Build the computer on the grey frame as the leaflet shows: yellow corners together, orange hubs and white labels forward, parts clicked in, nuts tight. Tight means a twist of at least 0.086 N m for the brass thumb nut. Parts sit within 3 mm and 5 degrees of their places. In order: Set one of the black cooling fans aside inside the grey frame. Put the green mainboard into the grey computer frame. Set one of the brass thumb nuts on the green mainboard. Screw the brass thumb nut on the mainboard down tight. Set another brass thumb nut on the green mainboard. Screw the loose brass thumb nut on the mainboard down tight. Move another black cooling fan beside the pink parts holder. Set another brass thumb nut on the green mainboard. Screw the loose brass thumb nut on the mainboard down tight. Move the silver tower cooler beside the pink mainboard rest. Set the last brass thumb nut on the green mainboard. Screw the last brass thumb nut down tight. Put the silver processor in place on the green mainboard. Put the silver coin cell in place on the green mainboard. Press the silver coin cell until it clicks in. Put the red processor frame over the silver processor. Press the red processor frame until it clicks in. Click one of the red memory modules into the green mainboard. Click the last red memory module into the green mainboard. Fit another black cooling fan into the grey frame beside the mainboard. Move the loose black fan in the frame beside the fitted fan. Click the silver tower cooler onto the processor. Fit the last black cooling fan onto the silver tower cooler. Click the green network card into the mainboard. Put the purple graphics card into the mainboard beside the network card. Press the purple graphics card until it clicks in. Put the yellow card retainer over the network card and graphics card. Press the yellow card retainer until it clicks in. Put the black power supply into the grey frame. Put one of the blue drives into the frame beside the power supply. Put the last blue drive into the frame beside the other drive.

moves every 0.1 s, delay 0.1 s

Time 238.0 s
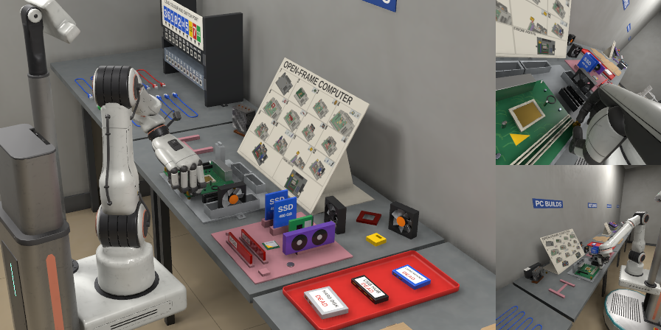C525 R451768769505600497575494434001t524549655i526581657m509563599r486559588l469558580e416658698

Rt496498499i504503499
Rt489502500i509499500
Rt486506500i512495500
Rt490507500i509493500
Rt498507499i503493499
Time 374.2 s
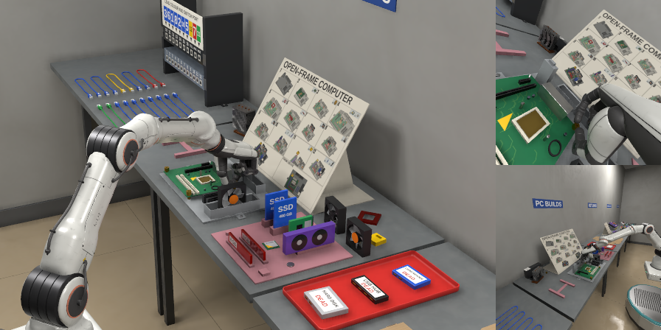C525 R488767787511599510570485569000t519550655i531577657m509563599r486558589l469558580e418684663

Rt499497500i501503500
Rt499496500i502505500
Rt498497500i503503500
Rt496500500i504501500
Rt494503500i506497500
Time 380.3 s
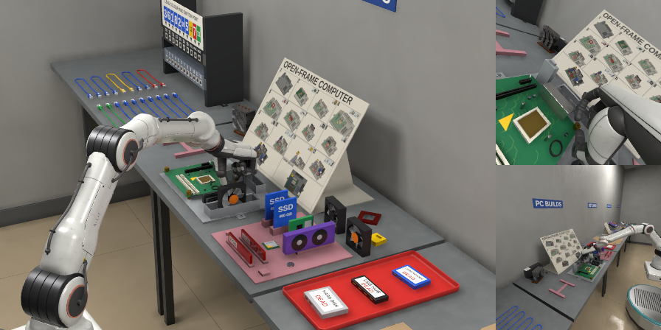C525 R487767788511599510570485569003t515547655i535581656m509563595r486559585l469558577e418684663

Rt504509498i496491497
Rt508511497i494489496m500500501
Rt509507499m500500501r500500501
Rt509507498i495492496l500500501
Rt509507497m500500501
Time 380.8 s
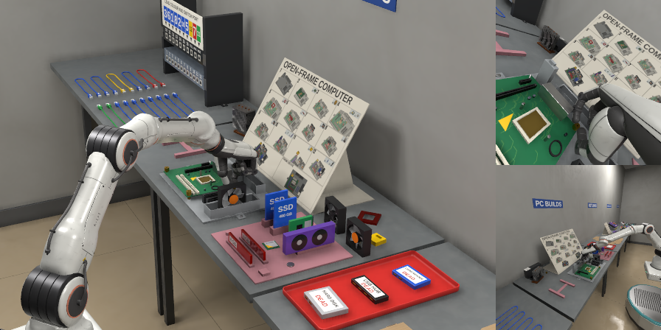C525 R488766787511599510570485569000t513553655i536574656m509563597r486559587l470558579e418683663

Rt510507496i494493494
Rt511508496
Rt512508495i495492494
Ri496492494m500500501r500500501
Rt510510495
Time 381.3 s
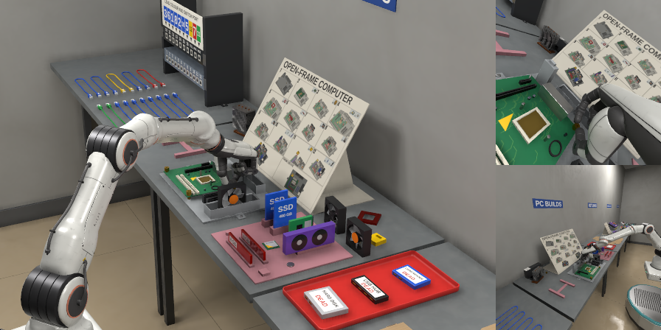C525 R488766787511599510570485570000t518550656i531577657m509563598r486559588l469558579e418684663

Rt509511495
Rt505499499i499501500
Rt505496499i499504500
Rt503495499i499506500
Rt498497500i502504501
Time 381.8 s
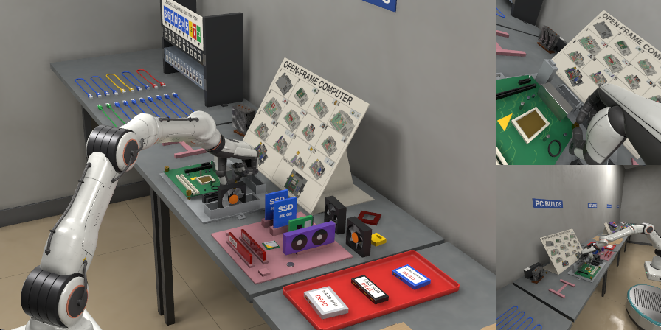C525 R488766787511599510570485570002t524547655i526579655m509563599r486559589l469558579e418683663

Rt492500500i506501500
Rt489504500i510497500
Rt489506500i510495500
Rt494506500i505494500
Rt502508499i499492498
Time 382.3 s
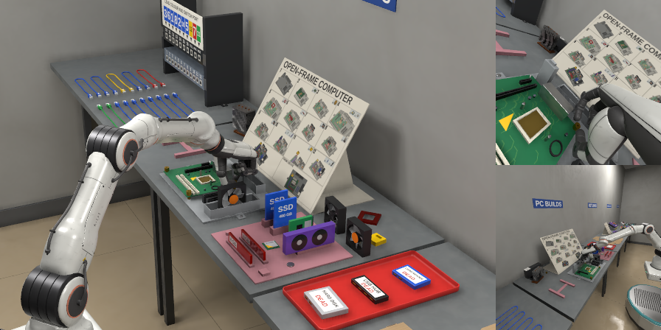C525 R487767788511599510570485569002t514548655i536580656m509563599r486559589l469558579e418684663

Rt507510498i494490496
Rt508510497i494490495
Rt509507498i495492496
Rt510507497i495492495
hold
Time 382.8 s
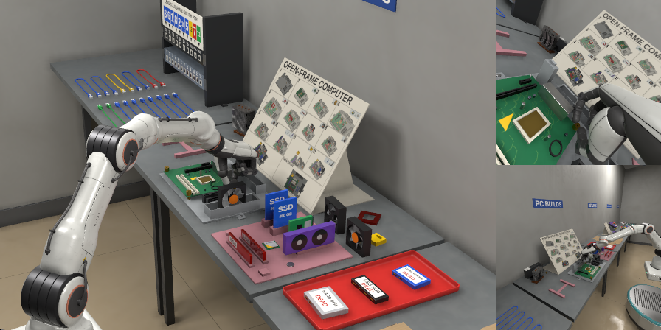C525 R487767787511599510570485569000t513553655i536575656m509563599r486559589l469558579e418683663

Rt511507496i494492494
Rt512507495i494492494
Rt513508495i495492494
Ri497492495
Rt512510494
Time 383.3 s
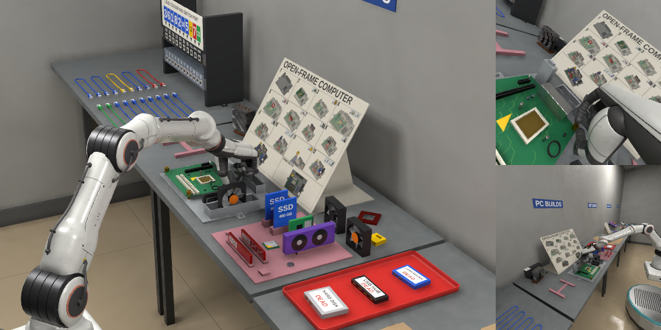C525 R488766787511599510570485569000t517550656i529576655m509563599r486559589l469558579e418684663

Ri500493497
Rt508506496i501496498
Rt507499498i500503500
Rt507494499i499507501
Rt505495500
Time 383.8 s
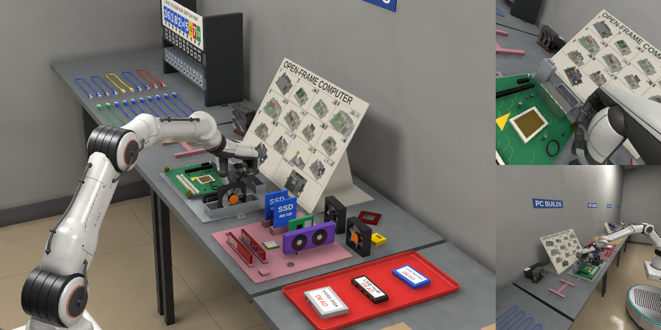C525 R489766787511599510570485570000t519549655i527577654m509563599r486559589l469558579e418684663

hold
Rt499499500
Ri501500501
Ri500501500
Rt500501500i499502500m500500502r500499502l500499502
Rt501503500i499503501m500500503r500498505
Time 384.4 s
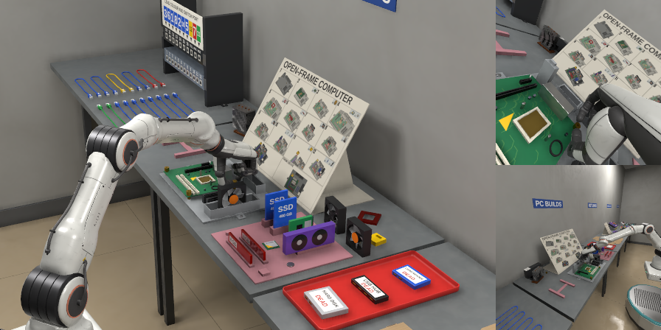C525 R487767787511599510570485569008t524544655i526583656m509563599r486559589l469558580e418684663

Rt500503500i499503501m500500503l500500502
Rt500506500i500496501m500499505l501498504
Rt500505500l501498503
Rt500500499i500495500
Rt500499499i501494499
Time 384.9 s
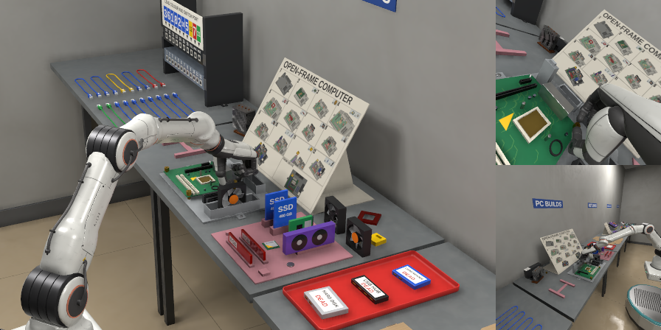C525 R487767787511599510570485569002t524548655i526582657m509562605r486557594l470555584e418683663

hold
Rt500501500i500499500
Rt500505498i500498498m500500498r500500499l500500499
Rt501508497i501494497m500499495r500500496l501501496
Rt501510496i501492495
Rm500500495r500500496l501501496
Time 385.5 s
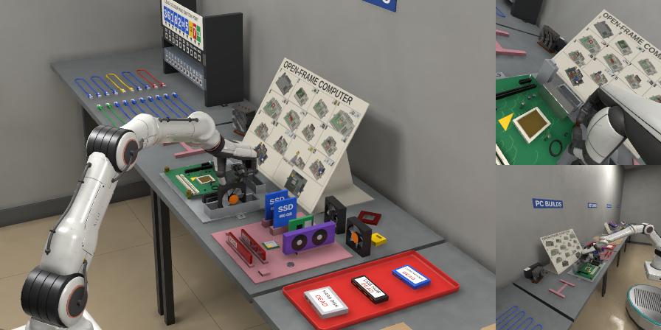C525 R487767787511599510570485569001t524548654i526579656m509562603r486557592l470556583e418684663

Rt501510496i501492496m500500495r500500496l501501497
Rr500500496l501501497
Rm500500496r500501496l500501497
Rm500500496r499501496l500501497
hold
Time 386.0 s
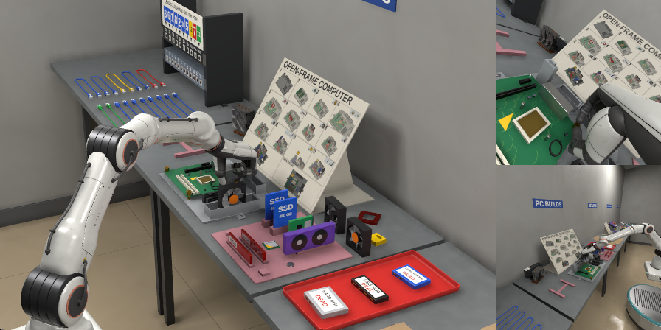C525 R487767787511599510571485569000t524548655i526578656m509562596r486557586l470557577e418684663

Rm500500496r499501496l500501497
hold
Rm500501497r500502497l500501498
hold
Ri501493497m500502499r500502499
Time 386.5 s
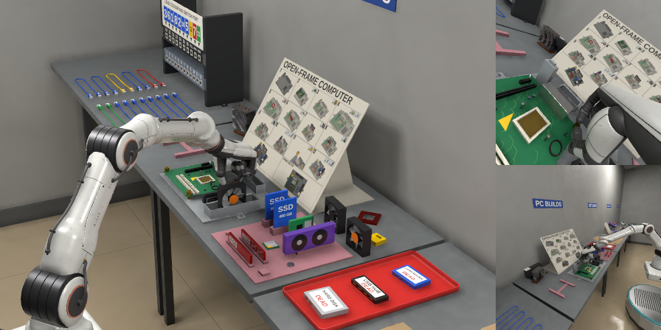C525 R487767787511599510571485569001t524548655i526578656m510562590r486559580l469559573e418684663

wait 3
Rt501504498i501496498m500500502r500499501l500500501
Rt500496500i500504500m500499503r500499503l500499502
Rt498495500i501505500m500499504r500499504l501499503
Rt494497500i505503500m500500504l501499503
Rt491501500i509499500m500500503r500500503
Rt490505500i510496500m500500502l500500502
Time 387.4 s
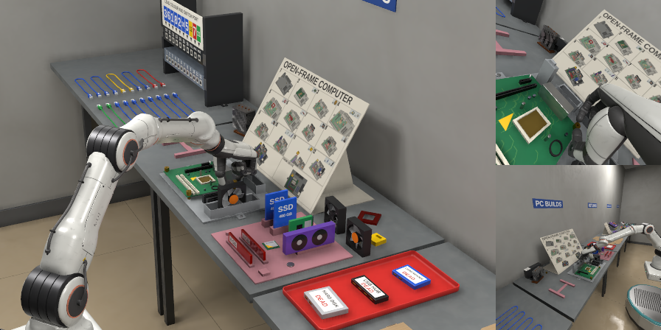C525 R487767787511599510570485569007t522544655i528583656m509563594r486559584l469558576e418684663

Rt493506500i506495500m500500502r500500502
Rt498507500i500493499m500500502l501500502
Rt505509498i495490497r500499502
Rt508511497i494489496m500500501
Rt509507498i496492496m500500501
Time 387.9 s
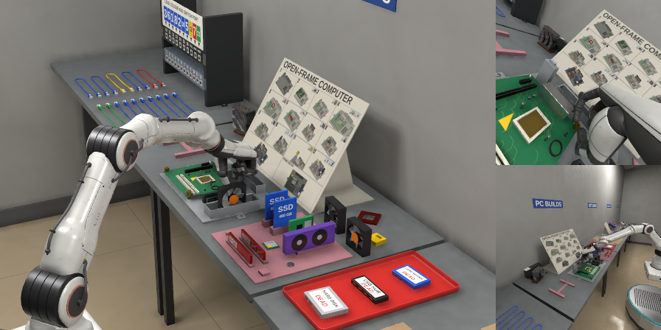C525 R487767787511599510570485569000t513552655i536575656m509563597r486559587l469558579e418684663

Rt509507497i495492495
Rt510507496m500500501l500500501
Rt511507496i495492494r500500501
Rt512508495i496492494
Rt512508495i496492494
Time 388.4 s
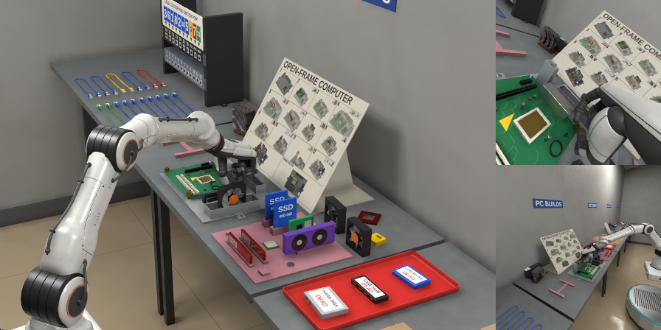C525 R487767788511599510570485570000t514551655i533576657m509563598r486558588l469558580e418684663

Rt512509495
Rt512510495i498492496
Rm500500501
Rt507498498i499503501
Rt506495499i499506502
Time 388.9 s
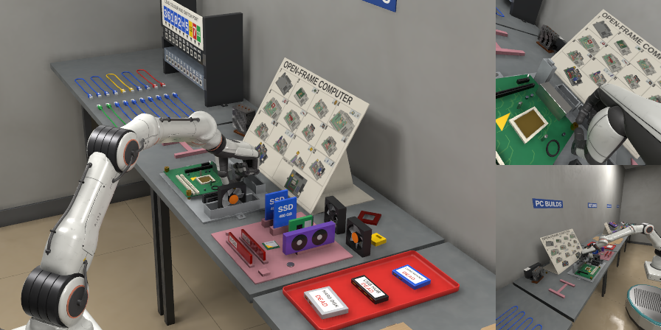C525 R489766787511599510570485569000t519549656i527576655m510563599r486558588l469558580e418683663

Rt505495499i499507501
Rt498497500i502504501
Rt492500500i507500500
Rt488504500i510497500
Rt490505500i510495500
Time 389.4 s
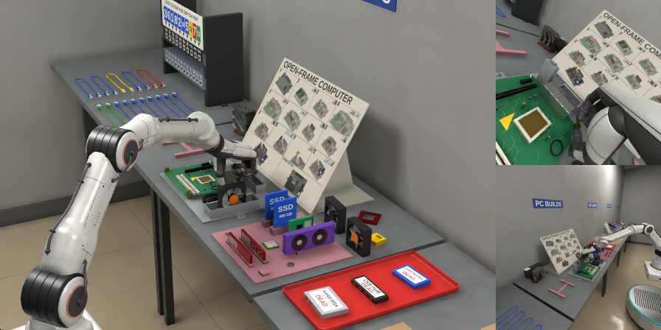C525 R487767788511599510570485569007t521544655i529583657m509563599r486558588l469558580e418684663

Rt496506499i504494499
Rt503508498i498491497
Rt507511497i493489495
Rt508508498
hold
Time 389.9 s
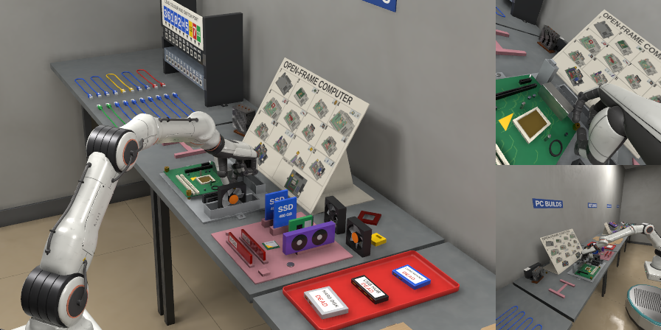C525 R487767787511599510570485569000t514552654i536575656m509563599r486558588l469558580e418684663

Rt509507497i496492495
Rt510507497
Rt511507496i495492494
Rt512508496
Rt513508495i496492494
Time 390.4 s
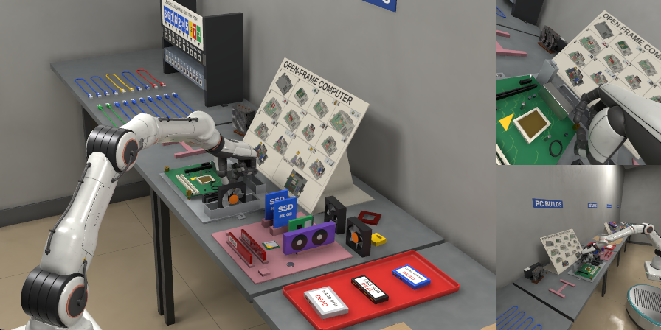C525 R487766788511599510570485570000t515551655i532577657m509563599r486558588l469558580e418684663

Rt512509495i498491495
Ri498491496
Rt507510495i499492497
Rt506505497i500497499
Rt506498499i500504501
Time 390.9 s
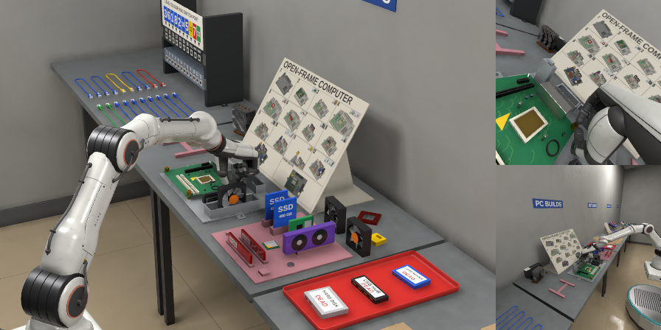C525 R489766787511599510570485569000t520549655i526576655m510563599r486558588l469558580e418683663

Rt506494499i499507501
hold
Rt500497500
Ri500501500
Ri501500500
Ri500501500
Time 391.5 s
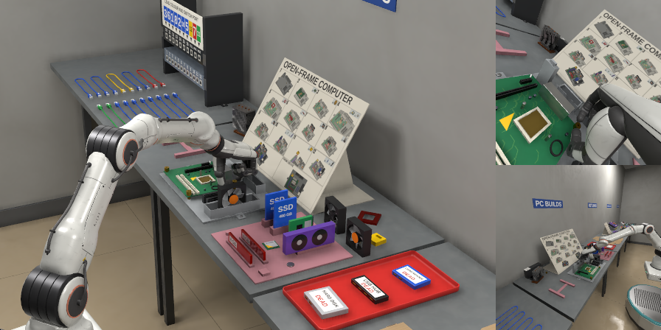C525 R487767788511599510570485569008t525543655i526583656m509563599r486558588l469558580e418684663

Rt500502500i499502500m500500503r500500503l501498503
Rt500503500i499503500m499499506l501498504
Rm499500503r500500503l501498504
R500499499500495501500m499500503r500499502
R500499499499488502500m500500502r500499502
R501499499499484502500
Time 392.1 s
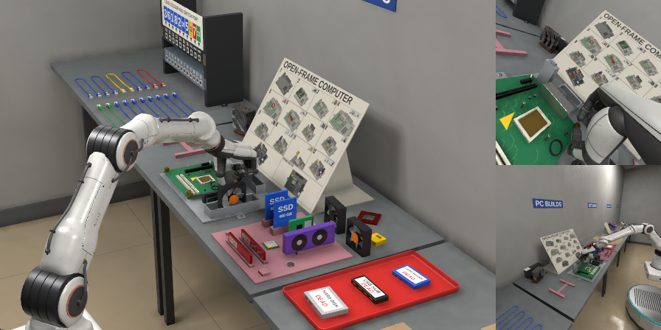C525 R487767787510599510568486572007t525546655i525586656m509562604r486558592l470556584e418684663

R500499499500482501500
R501499499500482501500t499500500
R501500499500481501500
R501501499501481501500
R500499500501485501500
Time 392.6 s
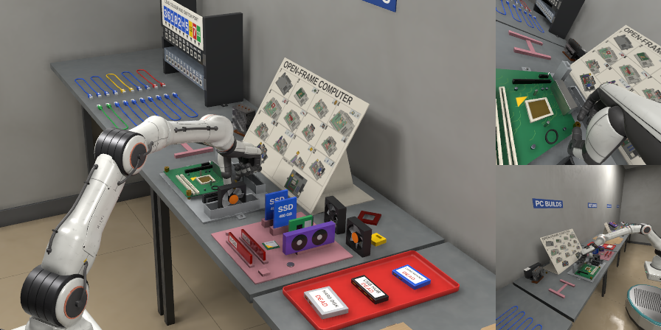C525 R487767788506599510542489590006t525547654i525587656m509562606r486557593l470555585e424685662

R500498499501490501500
R500498499501495501500
hold
hold
hold
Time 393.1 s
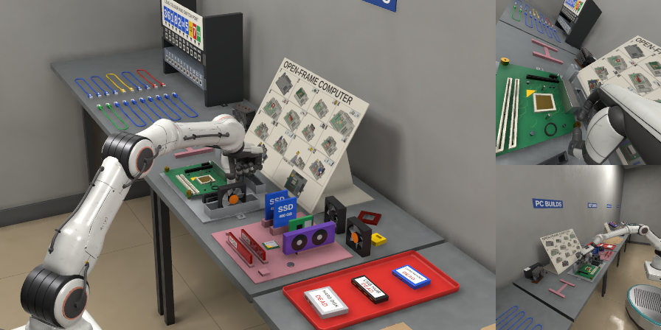C525 R488768788503599511527489596006t524547654i525587656m509562606r486557593l470555585e427687662

Rt500505500i500495500
hold
Rt500500501i500495500
Rt500498500i500495500
Rt501502498i501497498
Rt502514493i503489493m500500497r499500497l500501497
Rt503523489i504481488m500499495r500500496l501500496
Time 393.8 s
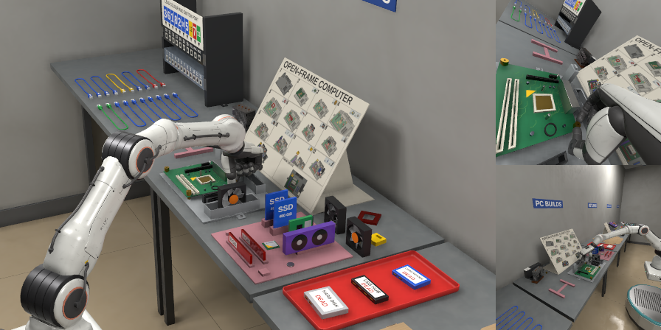C525 R488768788503599511527489596002t524548655i526581657m509562605r486557593l470555585e427687662

Rt503525487i504478486r500500496l501500496
Rm500500495r500500496l501501496
Rt504526487i504477487m500500495r500500496l501501496
Rm500500496r500501496
Rt504526486m500500496r500501496l500501497
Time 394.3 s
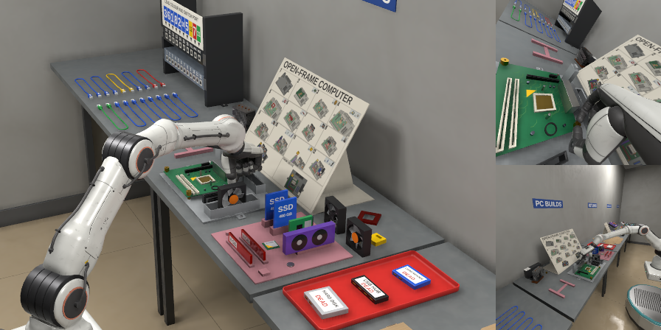C525 R488768788503599511527489596000t524550654i526580656m509562598r486557587l470557578e427687662

Ri505478486m500500496r499501496l500501497
R500500499500501500500m500500496r499501496l500501497
R499500499500505500500m500501496l500501497
R499500499500508499500
R499500499501508499500m500502498r500502499l500501499
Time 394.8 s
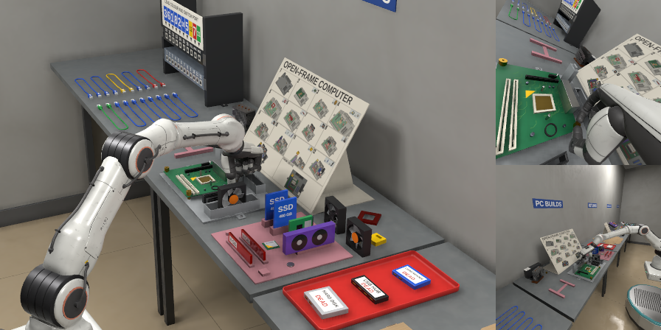C525 R487768788503599510530489595000t524550655i526580656m509562591r486558581l469558574e426687662

R500500499501508500500
R500500499500509500500
R500500499500509499500r499502499
R500500499500509499500
R500500499500509500500
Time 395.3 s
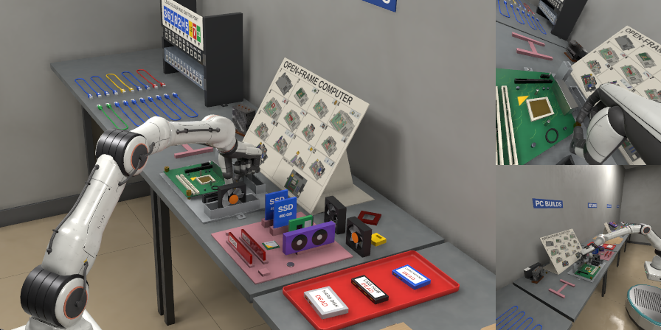C525 R487767788505599510545489589000t522550654i526580656m509564589r486560580l469559573e423685662

R500500499500509500500
R500500499500507499500
R500500499500505499500
R501500499500504500500
R501500498501504500500
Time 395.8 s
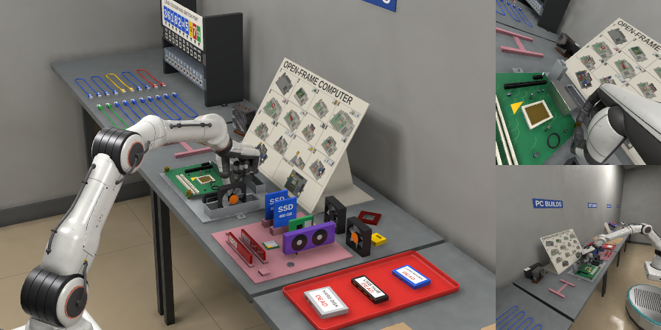C525 R487767788506599509556489582000t521550654i526580656m509564589r485561580l469559572e421685662

R501500498501504500500
R501500499500503500500t509526485
R501500499500503500500
R500500499500504499500
R500500499500504499500
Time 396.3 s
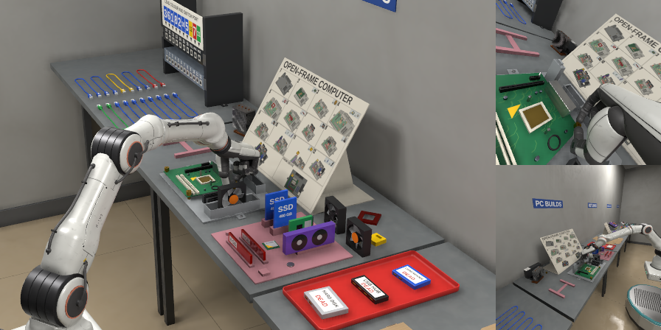C525 R487767787506599509560489579000t522550655i526580656m509564589r485561580l469559572e421685663

R500500499501503500500
R501500499501503500500
R501500499500504500500
hold
hold
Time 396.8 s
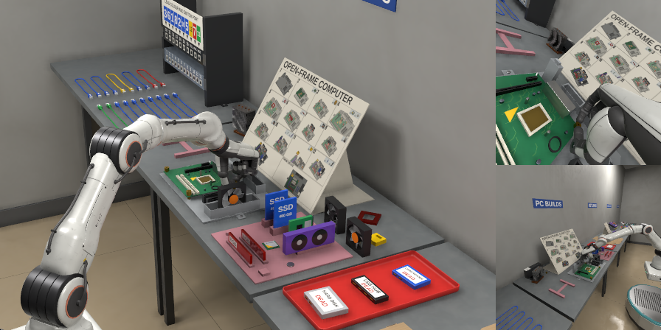C525 R487767787507599508565489575000t522550655i526580656m509564589r485561580l469559572e420685663

R500499499
Rt507520490i504483491
Rt502507497i501494497
Rt499499500i496500500
R499499500500500500500t498498500i491503500
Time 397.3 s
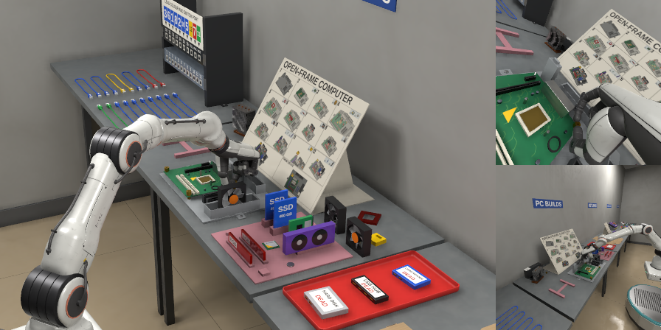C525 R488767787507599508565489575000t523550655i535578656m509564589r485561580l469559572e420685663

Rt500498500i498502500
R500499498t501498500i499502500
Rt501496500i499504500
hold
Rt500499500i499504500
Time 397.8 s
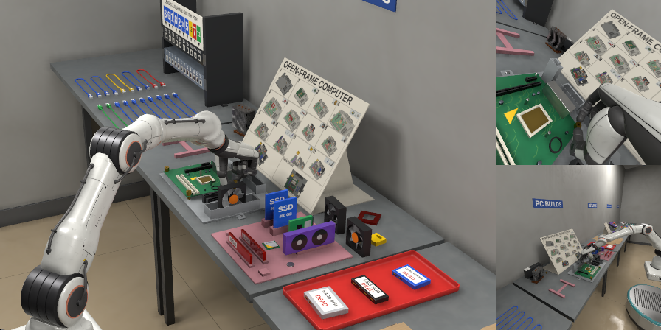C525 R487767787507599508565489575006t522546655i526583656m509564589r485561580l469559572e420685663

hold
Rr501500500l499500500
Rt499501500
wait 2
R500490499r499500500l501500500
R500479499
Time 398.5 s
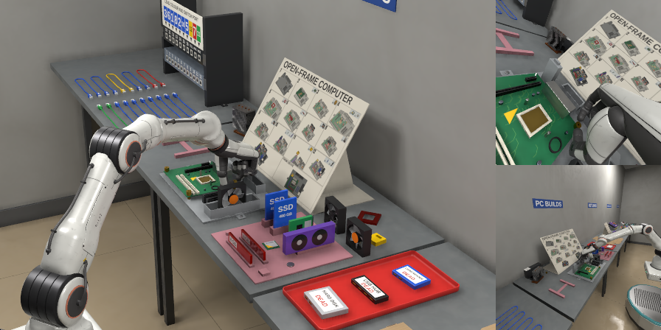C525 R487767787507599508565490575007t521546655i525586656m509564589r486561580l468559572e420685663

R500470499t501500500i500501500m500499505r499499502l501500502
R500468498t502500500m500499508r500495505l502496505
R500474499m500500508r500497508l502496506
R499484499t502500500m500500508r500499505l501498507
R499492499m500499507r500500503
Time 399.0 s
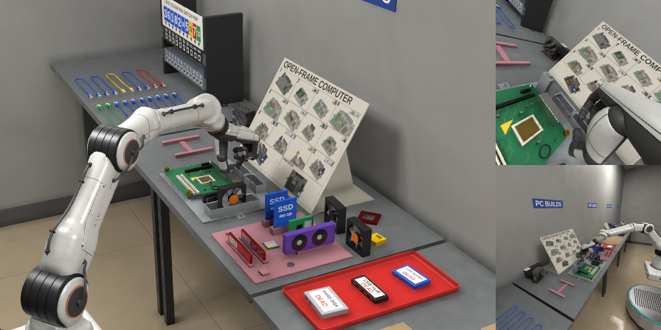C525 R487754787507599508566489575008t523546655i525587656m509563598r486557586l470555578e419683662

Rr500500503l500501504
Rm500500503r500500503l501500503
Rm500500502r500500503
Ri500500501r500500502
Rt500496505i498506508
Rt500480518i496525520r500500501
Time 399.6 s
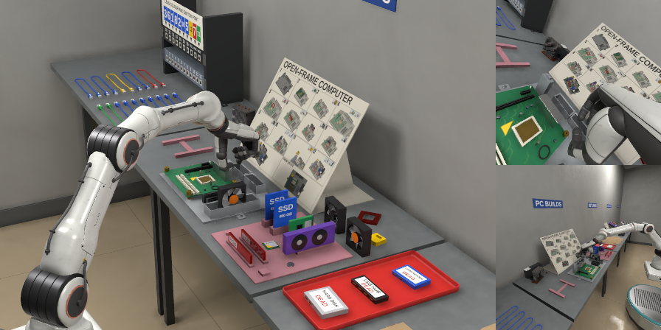C525 R487752787507599508565490575007t524546655i525588657m509562605r486557591l470556584e419683662

Rt500460522i495546519r500500501
Rt500453515i499545510r500500502l500500501
Rt498460502
Ri502514497
Rt498491497
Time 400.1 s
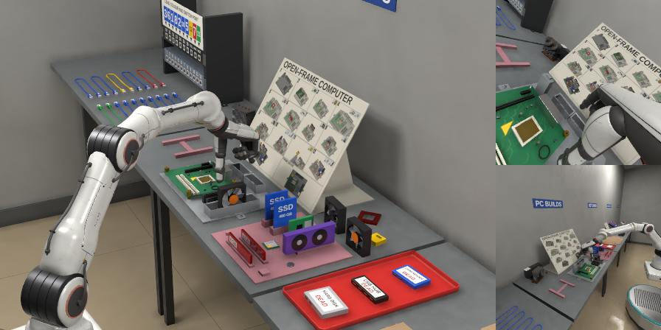C525 R487753787507599508565490575087t523493678i521642678m509562605r486557593l470556585e419683662

hold
hold
hold
hold
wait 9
R500486499
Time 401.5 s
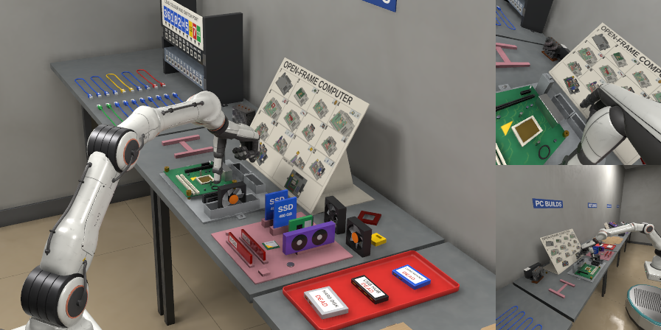C525 R487753787507599508565490575098t521484675i522645678m509562605r486557594l469556585e419683662

R500473496t500509502i499498501
R500464482t500515502i499492501
R501465465500501501500t500517501i500489500
R502474451499502501500t500512500i500489500
R501486443498503502500t500511500i500490500
